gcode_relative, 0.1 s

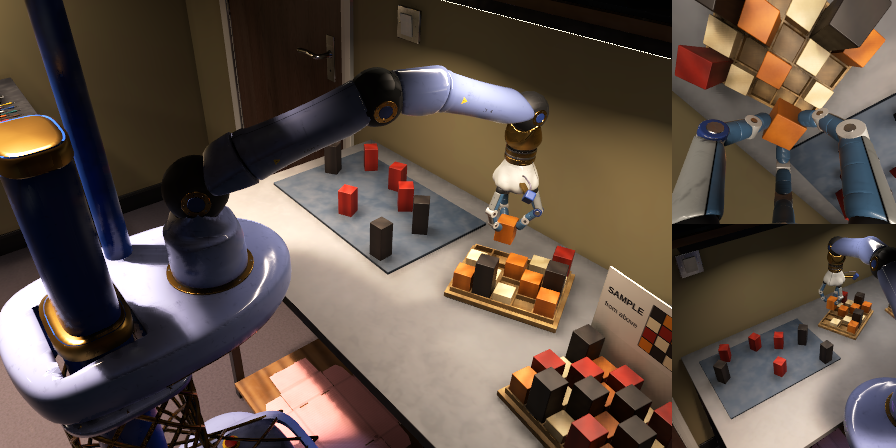R 649 -216 123, -1 0 -100, -40 92 0, 37, tips 0 -25 145, 24 12 146, -24 13 146. Base. Camera -239 -808 817, 49 67 -57, 80 -60 -2

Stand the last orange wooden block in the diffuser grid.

G91 G1 X0.0 Y-0.2 Z-0.4 A0.0 B0.0 C0.0 S22.5
